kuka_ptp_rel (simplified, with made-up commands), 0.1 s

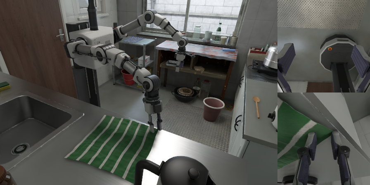R joints 104 14 32 -12 -55 -152, 788 -453 19, 25 -19 -95, 60 80 0, 26. L joints 123 0 68 0 -54 0, 680 248 46, 0 0 -100, 0 -100 0, 96. Torso joints 643. Camera 1020 -1051 582, -41 76 -50, 88 48 1

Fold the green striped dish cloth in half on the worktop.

R: PTP_REL {A1 -0.06, A2 -0.01, A3 -0.11, A4 0.02, A5 -0.06, A6 -0.02}
L: PTP_REL {A1 -0.04, A2 0.00, A3 -0.08, A4 0.00, A5 -0.05, A6 0.00}
